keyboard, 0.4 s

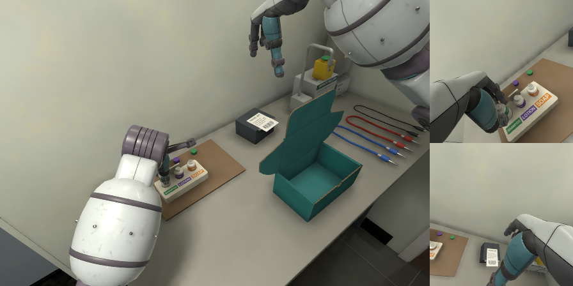R 113 245 589, 0 100 0, -31 0 95, 85, tips 21 -14 152, 22 130 152, 9 54 93. L -209 539 468, 0 100 0, 47 0 -88, 21, tips 21 -35 153, 34 -76 154, 9 -77 154. Base. Camera 1471, -5 67 74, 100 8 0

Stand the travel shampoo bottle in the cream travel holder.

L> f10 x15
